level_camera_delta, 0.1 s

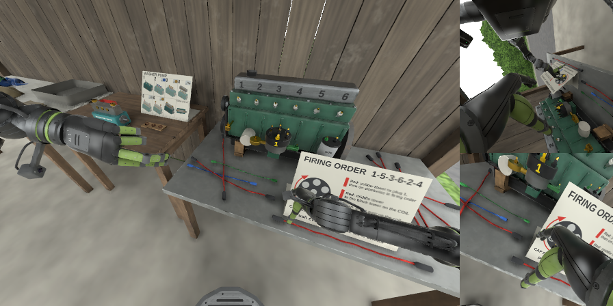R 229 533 298, -19 98 10, 36 -3 93, 96, tips 15 -12 123, 23 106 124, 6 106 125, -10 40 66, -22 39 60. L -189 231 280, 58 50 64, -74 0 67, 96, tips 15 12 123, 23 -106 124, 6 -106 125, -10 -40 66, -21 -38 60. Base. Head 0 41. Camera 675, 0 66 75, 100 0 0

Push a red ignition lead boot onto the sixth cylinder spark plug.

R501530499501501504487t500512501i500485501m500488500r500500500l500500500 L500500500t500500500i500500500r500500500l500500500 B500500500
